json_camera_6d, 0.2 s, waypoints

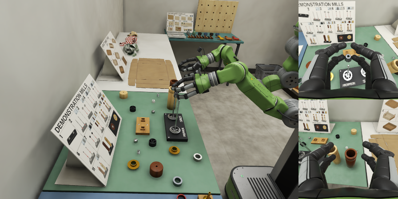R 204 -176 1190, -91 39 13, -10 -52 85, 70, tips 18 -43 147, 18 43 147, -18 44 147, -18 -43 147. L 117 -39 885, -90 27 35, 17 -51 84, 9, tips 18 13 145, 18 -12 145, -18 -17 146, -18 17 146. Base. Camera 1480, 5 -85 -52
{"right": {"position": [0.204, -0.176, 1.190], "rotation": [-0.394, -0.761, -0.516, -0.101, -0.522, 0.847], "gripper": 0.070, "thumb": [0.018, -0.043, 0.147], "index": [0.018, 0.043, 0.147], "middle": [-0.018, 0.044, 0.147], "ring": [-0.018, -0.043, 0.147]}, "left": {"position": [0.117, -0.039, 0.885], "rotation": [-0.405, -0.816, -0.412, 0.170, -0.510, 0.843], "gripper": 0.009, "thumb": [0.018, 0.013, 0.145], "index": [0.018, -0.012, 0.145], "middle": [-0.018, -0.017, 0.146], "ring": [-0.018, 0.017, 0.146]}, "base": [0.000, 0.000, 0.000]}

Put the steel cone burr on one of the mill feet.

{"right": {"position": [0.204, -0.176, 1.190], "rotation": [-0.394, -0.761, -0.516, -0.101, -0.522, 0.847], "gripper": 0.070, "thumb": [0.018, -0.043, 0.147], "index": [0.018, 0.044, 0.147], "middle": [-0.018, 0.044, 0.147], "ring": [-0.018, -0.042, 0.147]}, "left": {"position": [0.123, -0.038, 0.886], "rotation": [-0.406, -0.817, -0.410, 0.174, -0.510, 0.843], "gripper": 0.009, "thumb": [0.018, 0.013, 0.145], "index": [0.018, -0.012, 0.145], "middle": [-0.018, -0.012, 0.145], "ring": [-0.018, 0.013, 0.145]}, "base": [0.000, 0.000, 0.000]}
